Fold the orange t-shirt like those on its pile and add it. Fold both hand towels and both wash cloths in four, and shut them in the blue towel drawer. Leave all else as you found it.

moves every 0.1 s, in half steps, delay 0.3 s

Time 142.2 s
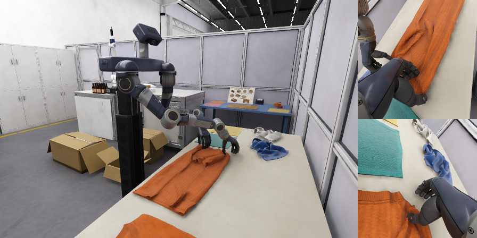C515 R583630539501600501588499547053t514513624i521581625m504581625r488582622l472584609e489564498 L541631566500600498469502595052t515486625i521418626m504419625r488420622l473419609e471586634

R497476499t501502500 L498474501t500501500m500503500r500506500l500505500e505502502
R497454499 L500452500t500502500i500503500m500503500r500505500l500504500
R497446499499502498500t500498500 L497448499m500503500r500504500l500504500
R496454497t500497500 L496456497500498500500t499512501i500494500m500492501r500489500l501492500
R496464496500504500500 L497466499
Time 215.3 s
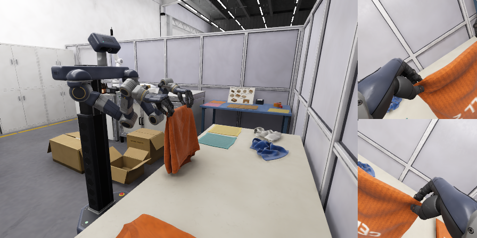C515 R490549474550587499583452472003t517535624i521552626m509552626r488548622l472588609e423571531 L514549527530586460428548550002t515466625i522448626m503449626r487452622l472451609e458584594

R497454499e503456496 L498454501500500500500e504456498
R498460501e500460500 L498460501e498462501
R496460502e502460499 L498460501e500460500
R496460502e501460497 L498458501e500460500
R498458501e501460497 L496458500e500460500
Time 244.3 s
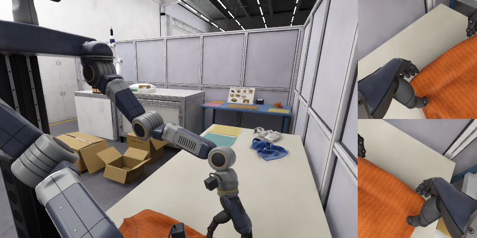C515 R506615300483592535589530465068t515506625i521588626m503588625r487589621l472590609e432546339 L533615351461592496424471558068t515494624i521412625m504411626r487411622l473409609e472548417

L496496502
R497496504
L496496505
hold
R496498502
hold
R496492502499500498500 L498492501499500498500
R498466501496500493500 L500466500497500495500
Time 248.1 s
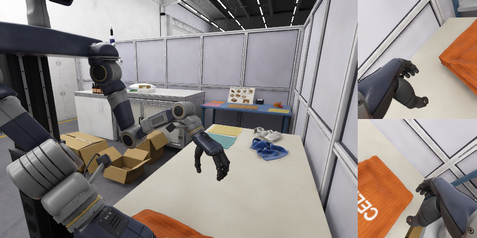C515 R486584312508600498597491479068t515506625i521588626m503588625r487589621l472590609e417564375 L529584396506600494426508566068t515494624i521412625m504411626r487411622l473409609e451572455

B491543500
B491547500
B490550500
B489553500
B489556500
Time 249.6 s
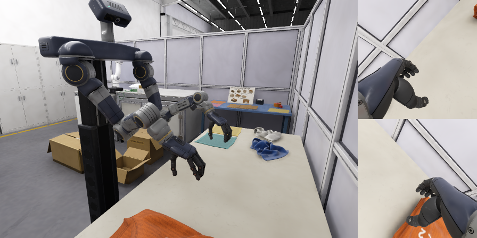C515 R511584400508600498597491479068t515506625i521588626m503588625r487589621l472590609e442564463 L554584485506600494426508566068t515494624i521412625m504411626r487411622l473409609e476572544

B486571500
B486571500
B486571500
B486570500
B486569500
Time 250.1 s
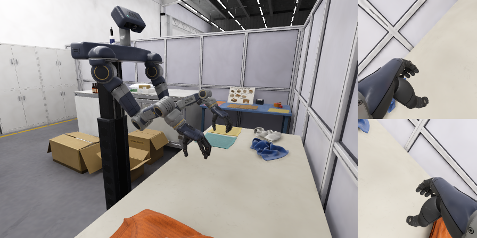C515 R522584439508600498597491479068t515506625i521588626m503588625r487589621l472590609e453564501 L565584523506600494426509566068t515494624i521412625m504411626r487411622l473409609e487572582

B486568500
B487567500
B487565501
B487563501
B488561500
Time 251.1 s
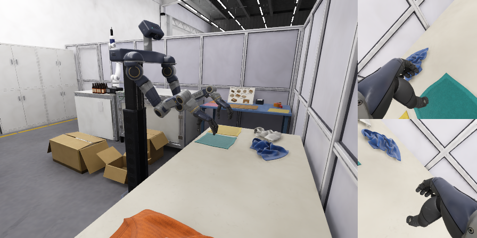C515 R542584509508600498597491479068t515506625i521588626m503588625r487589621l472590609e473564571 L584584594506600494425508566068t515494624i521412625m504411626r487411622l473409609e506572652

B491545500
B492541500
B493537500
B493534500
B494530500
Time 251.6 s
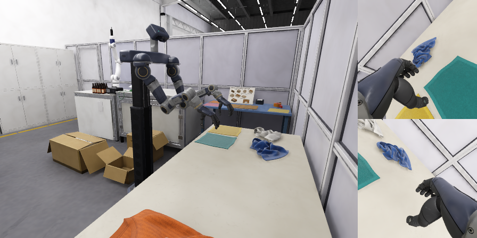C515 R549584534508600498597491479068t515506625i521588626m503588625r487589621l472590609e480564597 L592584619506600494425509566068t515494624i521412625m504411626r487411622l473409609e513572677

B495526500
B496522500
B496519500
B497514500
B498510500
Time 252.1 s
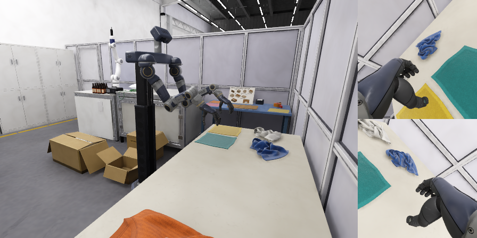C515 R553584550508600498597491479068t515506625i521588626m503588625r487589621l472590609e485564612 L596584634506600494425509566068t515494624i521412625m504411626r487411622l473409609e518572692

B499505500
hold
hold
hold
hold
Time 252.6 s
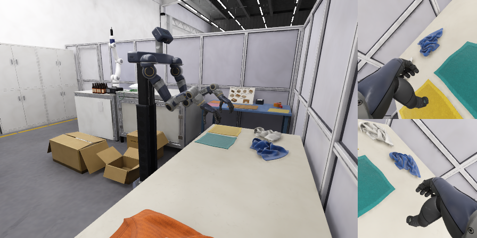C515 R555584554508600498597491479068t515506625i521588626m503588625r487589621l472590609e486564617 L597584639506600494425509566068t515494624i521412625m504411626r487411622l473409609e519572697

hold
hold
R498506501e502506499 L498506501e502506499
R497522499e502522499 L497520499e502522499
R497538499e502536499 L497538499e502536499
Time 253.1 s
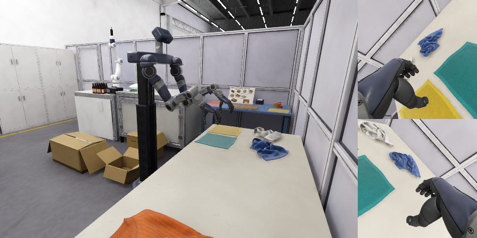C515 R554584554508600498597491479068t515506625i521588626m503588625r487589621l472590609e486564617 L597584639506600494425509566068t515494624i521412625m504411626r487411622l473409609e519572697

R497548499e499544498 L498548501e500542500
R498550501e497544499 L498550501e498542501
R498544501e500542500 L498544501e500540500
R498540501e502540499 L498540501e502540499
R498532501e506538499 L497530499e506538499
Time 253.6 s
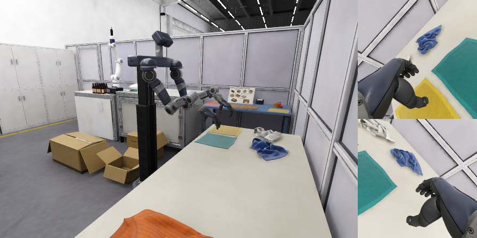C515 R554594554508600498597491479068t515506625i521588626m503588625r487589621l472590609e485574616 L597595639506600494425508566068t515494624i521412625m504411626r487411622l473409609e518582697

R498516501e509526500 L497516499e508528498
hold
hold
hold
hold
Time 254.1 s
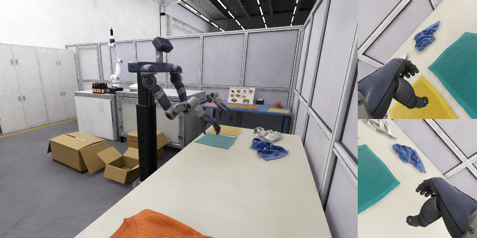C515 R555601554508600498597491479068t515506625i521588626m503588625r487589621l472590609e486582617 L597601639506600494425509566068t515494624i521412625m504411626r487411622l473409609e519590697

R507508535504504500500t500501500i500499500m501498500r500498500l500499500 L486506485499496503500t500497501i500503501m500502500r500502500l500501500
R516516571507506501500t500504500i500496500m501495500r500495500l500495500 L473514469496490506500t500493501i500506501m500505500r500505500l500505500
R519522580508506503500r500495500 L469522466495488507500t500494500i500506500r500505500
R517524572508508503500t500504500i500495500m500495500r500495500l500495500 L471526470495488507500t500497500m500505500r500505500l500505500
R513530561510508502500t500504500i500495500m500496500r500496500 L476530474497490508500t500502500i500499500m500501500r500504500
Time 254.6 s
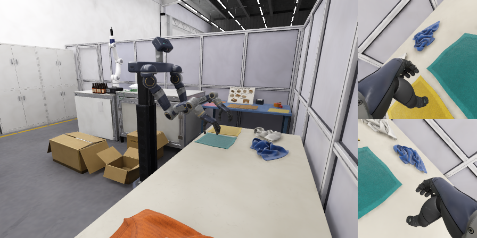C515 R556603561508600501597492477065t515507625i521587626m504586625r487587621l472588609e483583620 L595603635504600493423507563063t515492625i521414626m504413626r487413622l473412609e518590696

R510536551509508500500t500504500e480506522 L479534477497490508500t500492499i500504500m500503499
R509540540509508500500t500508500i500496500m500498500 L484540481495488507500t500498500i500502500m500502500
R507540530510506502500t500502500i500499500 L487542488495488507500t500490499i500506499m500504499
R502544517507506501500 L492542493496490506500t500502500i501500500m500501500
R500548509504504500500i500501500 L495548498498494505500i500499500
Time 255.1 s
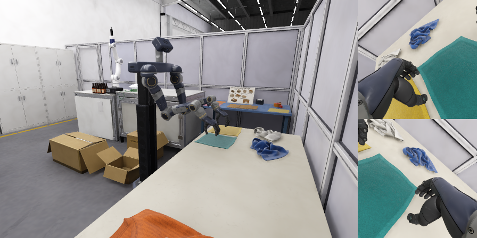C515 R560612577507599509595496469052t515513625i521580626m504581625r487581621l472583609e475586626 L588612628498599489416504554050t515485624i521420625m504419625r487419622l473417609e513592695

R497556504503502501500 L497554499
R498558501t500499500 L498556501i500499500
R498536501 L498538501
R497512499 L498512501499498498500
hold
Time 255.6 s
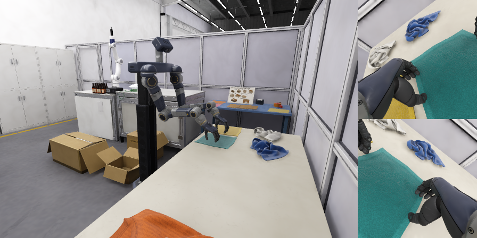C515 R561626580506599513594499466051t515514625i521580626m504580625r487581621l472583609e471588625 L587626627494599488414501550051t515486624i521420625m504420625r487419622l473417609e510593696

hold
hold
R498498501
L500500500
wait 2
L499498498
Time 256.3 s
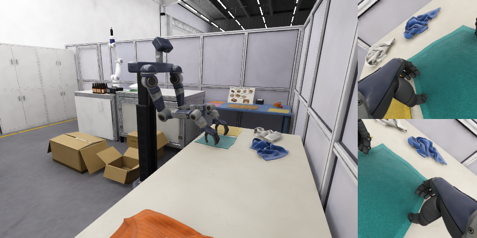C515 R561628580506599512594498466052t515513625i521580626m504580625r487581621l472583609e470588625 L587628627495599487413502550051t515486624i521420625m504420625r487419622l473417609e509593696

hold
hold
R498502501 L498502501
R498506501 L498506501
R498508501 L496508502
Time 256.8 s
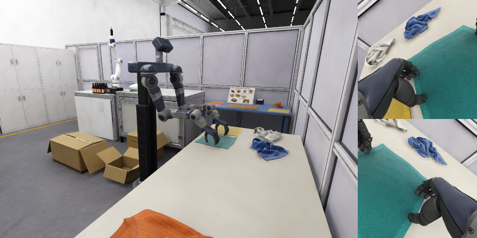C515 R561628580506599512594498466052t515513625i521580626m504580625r487581621l472583609e470588625 L588628627495599487413502550051t515486624i521420625m504420625r487419622l473417609e509593696

R497508499 L498508501
hold
hold
R498500501
hold
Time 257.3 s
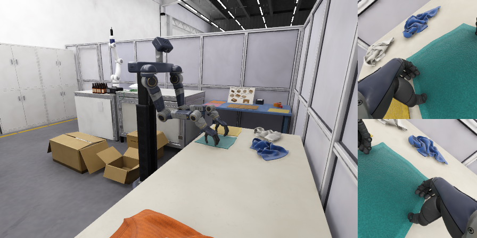C515 R561630580506599512594498466052t515513625i521580626m504580625r487581621l472583609e470588625 L588630627495599487413502550051t515486624i521420625m504420625r487419622l473417609e509593696

hold
hold
hold
R500500500
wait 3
R497502499 L497504499
R497508499 L497508499
Rm500501500 L498506501
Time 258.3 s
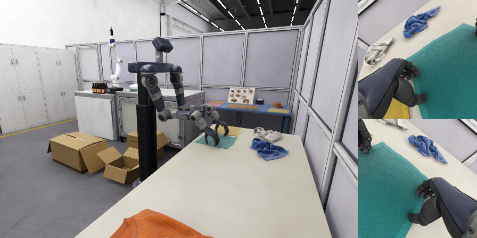C515 R561630580506599512594499466052t515513625i521580626m504580625r487581621l472583609e470588625 L588630627495599487413502550051t515486624i521420625m504420625r487419622l473417609e509593696

L496504502
hold
Rm499501501
Lt499501500
R498508501 L498508501m499500501
R498512501 L498512501
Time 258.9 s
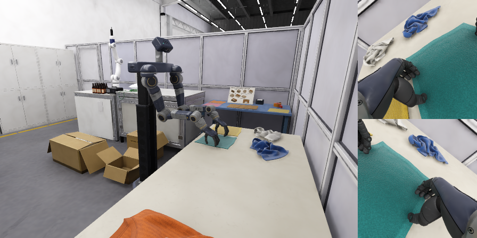C515 R561630580506599512594498466052t515513624i521580626m504580625r487581621l472583609e470588625 L588630627495599487413502550051t515486624i521420625m504420625r487419622l473417609e509593696

Rt500501500
R497512499 Lm500499501
hold
Rm500502501 L496512502t500500501
Rt500505500i500496500m500497500r500496500l500496500 Lt500496500i500504500m500504500r500504500l500505500
Ri500495500m500495500r500495500l500495500 Lt500495500i500505500m500505500r500505500
Ri500495500r500495500l500495500 Li500505500r500505500l500505500
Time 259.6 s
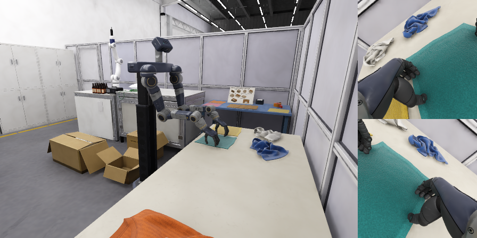C515 R561630580507599512594498466052t515513624i521580626m504580625r487581621l472583609e470588624 L588630627495599487413503550052t515487624i521420625m504421625r487419622l473417609e509593696

Rt500505500i500495500m500495500r500495500l500495500 Lt500495500i500505500m500505500r500505500l500505500
Ri500494500m500496500r500495500l500495500 Li500505500m500505500r500505500l500505500
Rt500505500i500494500m500496501r500495500l500495500 Li500505500r500505500l500505500
Rt500505500i500494500m500496501r500495500l500495500 Lt499495500i500505500m500504500r500505500l500505500
Rt500506500i500494500m500496501r500495500l500495500 Li500505500m500504500r500505500l500505500
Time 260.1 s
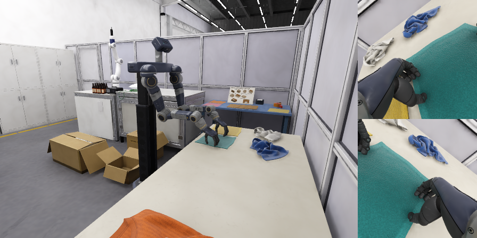C515 R561631580507599512594498466044t515515625i521572626m504574625r487573621l472575609e470588624 L588630627495599487413502550043t516485624i521427625m504427625r488427622l473425609e509593696

Rt500506500i500494500m500495500r500495500l500495500 Lt500494500i500505500m500504501r500505500l500505500
Rt500506500i500494500m500495500r500495500l500495500 Li500505500m500504501r500505500l500505500
Rt500506500i500494500m500495501r500495500l500495500 Lt500494500i500505500m500504501r500505500l500505500
Rt500507500i500493500m500496501r500495500l501495500 Lt499494500i500505500m500504500r500505500l500505500
Rt500507499i500493499m500496500r500495500l501495500 Lt499493500i500505500m499505500r500505500l500505500
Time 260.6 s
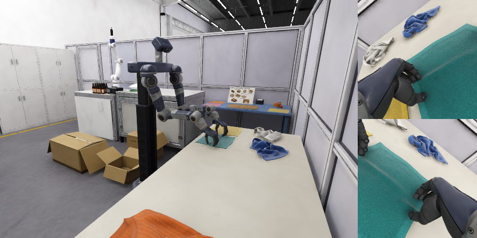C515 R561630580507599512594498466031t515519625i521564626m504567625r488566621l472567609e470588624 L588630627495599487413502550033t516482625i521434625m504433625r488435622l472433609e509593696

Rt499507499i500493499m499495500r500495500l500495500 Lt499493500i500506500r500505500l500505500
Rt499507500i500493500r500495500l500495500 Lt499492500i500506500m500504501r500505500l500505500
Rm500496501r500495500l500495500 Lt500492500i500506500m500504501r500505500l500505500
Rt500505500i500493499m500496501r500495500l500495500 Lt500492500i500506500m500504501r500505500l500505500
Rt500507499i500494498m500496500r500495500l500495500 Lt499492499i500507499m500505500r500505500l500505500
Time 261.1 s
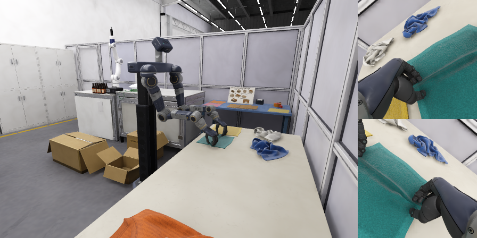C515 R561631580507599512594498466015t515527624i521554626m504559625r488559622l472559609e470588624 L588630627495599487413502550020t515476625i521442626m504440625r488442622l472441609e509593696

Rt500508499m500495500r500495500l500495500 Lt499491499i500507499m500505500r500505500l500505500
Rt500503499m500496500r500495500l500495500 Lt499492499i500506498m500504500r500505500l500505500
Rm500496500r500495500l500496500 Lt499497499m500504500r500505500l501504500
Ri500499500m500496500r500495500 Li499502499m500504500
Rm500496501 Li499501500m500505500
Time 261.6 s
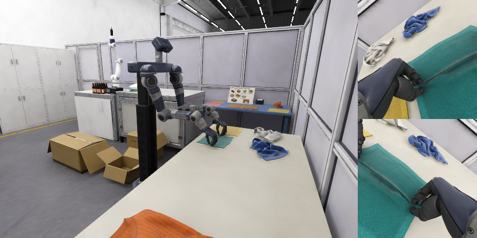C515 R561630580507599512594498466008t516528625i521550625m504553625r487551622l472552609e470588624 L588630627495599487413503550006t516469625i522449626m504447625r487450622l472449609e509593696

Rm500496501 Lt500490498i499503499m500501500
Rt500512498i499495498m500500499 Lt502475492i499511495m500503497
Rt502526492i498487495m500496497 Lt504462484i498518491m500507496
Rt504539484i497481491m501493495 Lt504459480i498521489m501509495
Rt504540481i497479489m501491495 Li497521490
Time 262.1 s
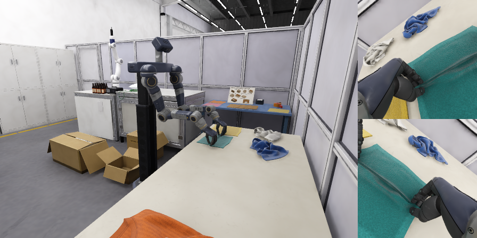C515 R562630580507599512594498466007t516527625i521549625m504548625r487547622l472549609e470588624 L588630626495599487413503550004t516469625i521449626m504449625r487453622l473451609e509593696

Rt504540481m501490495 Li497522489
Rt504540481i497479489 Lm499510495
Rm499490495
hold
Lt504461480i497523489
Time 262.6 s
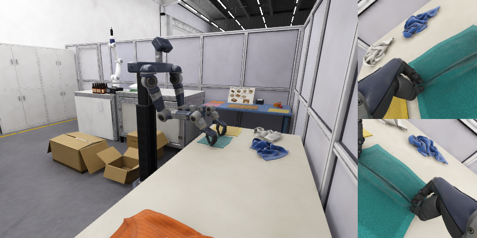C515 R561631580507599512594498466003t517531624i521548625m508548624r487547622l472549609e470588624 L588631627495599487413503550002t516466624i522448626m505449624r487453622l473451609e509593696

hold
hold
Lt504460480i497523489m503510496
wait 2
Lt504459480m501510495
Li497523489
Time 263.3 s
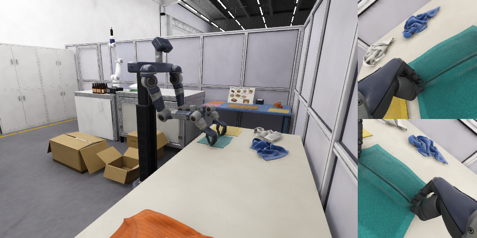C515 R561631580507599512594498466002t517531625i521548625m508548624r487546622l472549609e470588624 L588630627495599487413503550001t516466625i522449626m503450625r487453622l473451609e509593696

hold
Lm501511495
Li497523488
Lt505458479
Li497524488
hold
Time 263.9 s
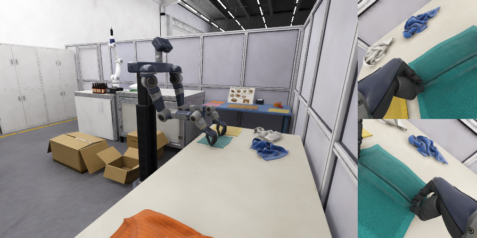C515 R561631580507599512594498466002t517531625i521548625m508548624r488546622l472549609e470588624 L588630626496599486413503550001t516467625i521449626m502451625r487453622l473451609e509593696

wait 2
R496488500 L497488504
R496464500e509492509 L496464505
R496446502e514490511 L496446502
R495442503t504540481e515490508 L495442503
R492442502e517490507 L495442503
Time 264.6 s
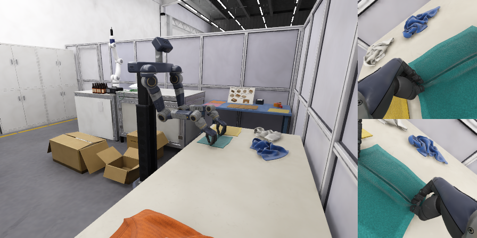C515 R561627580506599512594499466002t517531625i521549625m508548624r487547622l472549609e471588625 L588627627495599487413502550001t516466625i522449626m502451625r487453622l473451609e509593696

R494444501 L495444503
R492446502 L491446505
R490448503 L488446506
R487448505 L484448508
R483448506 L478448509
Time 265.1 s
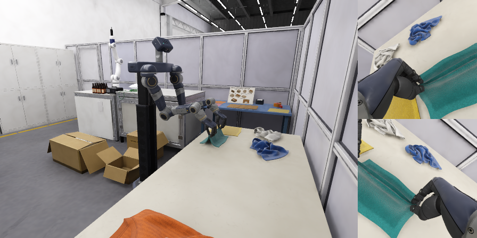C515 R560612580506599512594498466002t517532625i521549625m508549625r487546622l472549609e474585627 L586612628495599487413502549001t516466625i522449626m502451625r487453622l473451609e512592695

R480448506 L474448511
R481452507 L477452512
R487470505 L486470507
L495490503
hold
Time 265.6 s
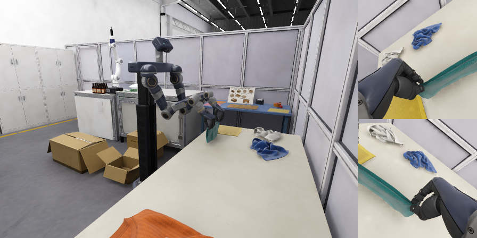C515 R556598582506599512594498466002t517532625i521549625m508549625r487546622l472549609e477584628 L581598630495599487413502549001t516466625i522449626m502451625r487453622l473451609e514591694

L498500501
hold
hold
hold
hold
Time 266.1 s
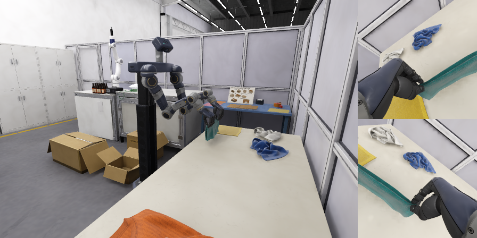C515 R556597582506599512594498466002t517532625i521549625m508549625r487546622l472549609e478583629 L581597630495599487413502550001t516466625i522449626m502451625r487453622l473451609e514591694

hold
hold
hold
hold
hold
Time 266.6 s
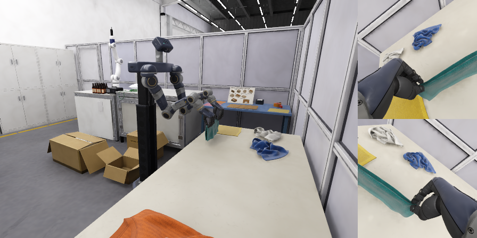C515 R556597582506599512594498466002t517532625i521549625m508549625r487546622l472549609e478583629 L581597630495599487413502550001t516466625i522449626m502451625r487453622l473451609e514591694

hold
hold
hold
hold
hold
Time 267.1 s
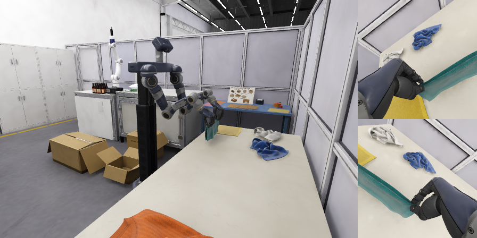C515 R556597582506599512594498466002t517532625i521549625m508549625r487546622l472549609e478583629 L581597630495599487413502550001t516466625i522449626m502451625r487453622l473451609e514591694

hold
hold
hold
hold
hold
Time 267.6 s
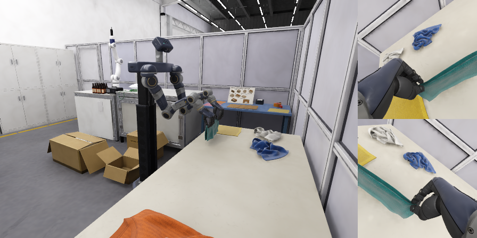C515 R556597582506599512594498466002t517532625i521549625m508549625r487546622l472549609e478583629 L581597630495599487413502550001t516466625i522449626m502451625r487453622l473451609e514591694

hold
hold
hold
R473500509e481508507 L474500511500502500500
R449500519500502500500 L450500521
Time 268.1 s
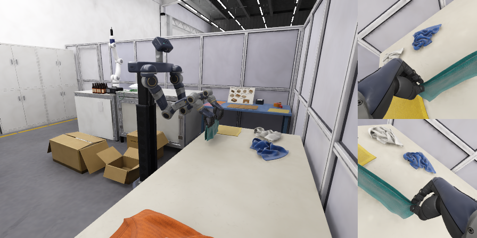C515 R556597582506599512594498466002t517532625i521549625m508549625r487546622l472549609e478583629 L581597630495599487413502550001t516466625i522449626m502451625r487453622l473451609e514591694

R438500525 L439500526500502500500
R439502526500502500500 L439502526500502500500
R441506526500504500500 L443506525500504500500
R443508525 L447506523
R445508524501502502500 L447506525501502502500
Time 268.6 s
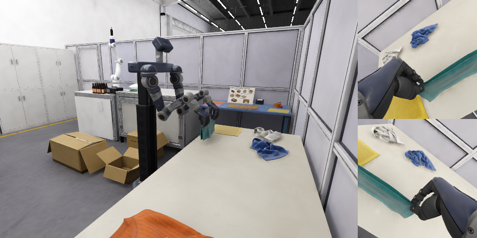C515 R544597587507599512593498465002t517532625i521549625m508549625r487546622l472549609e465589628 L569597635495599487414502551001t516466625i522449626m502451625r487453622l473451609e504594698

R446508525 L447508527501502502500
R449508524502502499500 L448510526
R451508523 L450510525
R447514525 L449512524
R443522529 L447520527
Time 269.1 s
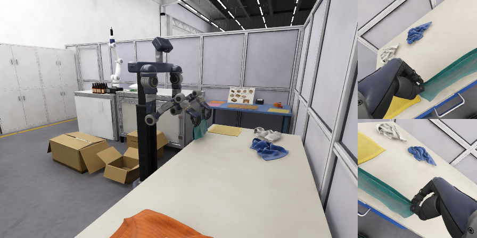C515 R530599594507599512593498462002t516532625i521549625m508549625r487546622l472549609e440595608 L555600642494599487415502553001t516466625i522449626m502451625r487453622l473451609e488595703

R450530525502500504500 L456528525
R471538517 L474536515501502502500
R496544505503500505500 L497542504502502504500
R514548493504500507500 L517546494504500507500
R531538482505500509500 L533538485505500509500
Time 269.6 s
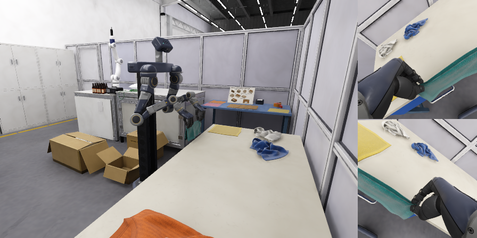C515 R518606600507599512592498462002t516532625i521549625m508549625r487546622l472549609e422586581 L543606648494599487415501553001t516466625i522449626m502451625r487453622l473451609e469591710

R545520475505500511500 L545520477505500511500
R546506476505500511500 L545508479505500511500
R538502483505500509500 L539502484506500508500
R529504485502500508500m497490495 L533500485504500507500
R526504485502500508500 L530500485504500507500
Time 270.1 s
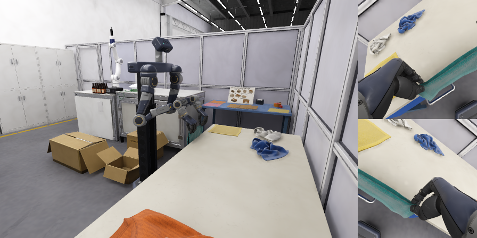C515 R527614595498599517592508462002t516532625i521549625m508549625r487546622l472549609e432593595 L552614643485599492416492553001t516466625i522449626m502451625r487453622l473451609e482594705

R533506481505500511500 L537504481505500509500
R546508476506500512500m498489495 L548508475506500512500
R555512472505500515500 L553512473508498516500
R556516469506500517500 L553516473509500518500
R553518471508500516500 L551518472509500518500
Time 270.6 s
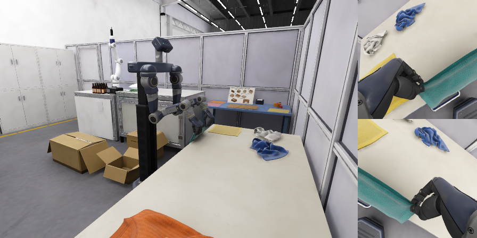C515 R537616590489597522591519463002t516532625i521549625m507548625r487546622l472549609e460590627 L562616638476597497417482553001t516467625i522449626m502452625r487453622l473451609e499595699

R549518473508500516500t504541480 L549520473508500516500e578474476
R547520474509500518500 L548522475508500516500
R549524473509500518500 L551524476509500518500
R549526473510500520500 L550526475510500520500
R547528474510500520500 L547528474513500520500
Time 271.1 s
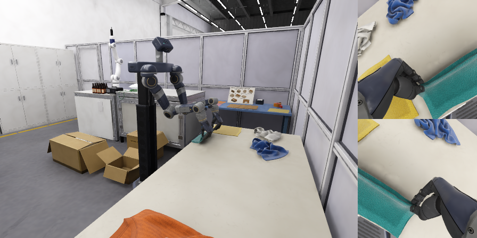C515 R551621583472591530586538466002t516531625i521548625m507547625r487546622l472549609e486579625 L576621631460591505422463550001t516467625i522450626m502452625r487453622l473451609e521588692

R531518482505500513500 L531520482509500513500
R510506493 L512506494
hold
hold
hold
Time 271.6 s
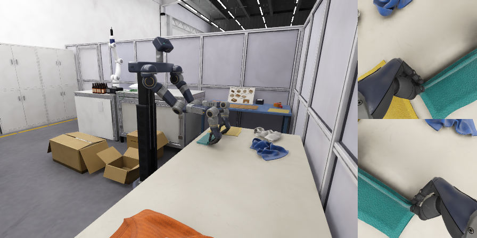C515 R561627577459584536580552469002t516531625i521548625m507547625r487546622l472549609e500570614 L586627626447584512428448547001t516467625i522450626m502452625r487453622l473451609e535579683

hold
R502500499r500501500
Rt503531487i499489494m497496497r499506501l499505501 L500500500t503467485i498514493m502502497r499494501l498495501
R499498498t500509496i500509500m497512500r499516501l498514501 L500498500499500498500t500491496i499494500m501488501r499484501l497484502
R497498499499500498500t499491499i499525501m498525501r499525501l500526500 Lt499512499i500478500m500477501r500477500l499477501
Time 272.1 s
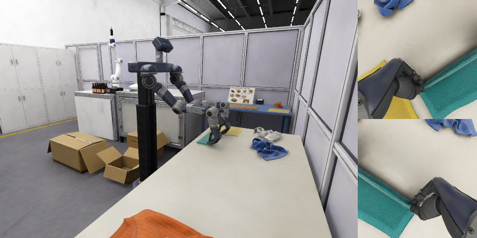C515 R561627578460584536580551469002t516531625i521548625m507547625r487547622l472549609e500570615 L586626626447584512428449547001t516467625i522450626m502452625r487453622l473451609e535579683

R500498500t498485500i498523501m499522501r500519500l501520500 L500498500t499518500i499479500m501477501r500477500l501480499
Rt499482501i497521499m500516500r502509498 L500498500499500498500t499520500i499480498m501483499r501487499l502490499
R500498500t500492500i499508499r501506499l501506499 L499498498t500508500i500492499m501493500r501493499l501493499
R500498500501500497500t500498500 L499498498t500501500
Rt500501500r500504500
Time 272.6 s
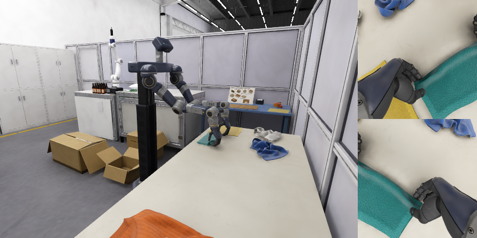C515 R561626577461585535580550468038t515520624i522573626m504572626r487571622l472574610e500570614 L587626626448585511427450547039t515481625i521427626m504427625r487427622l472427610e535579683

R498498501499500498500 L500498500499500498500
R500498500
R500498500499500498500i500499500 L500498500499500498500
R499498498
R499498498
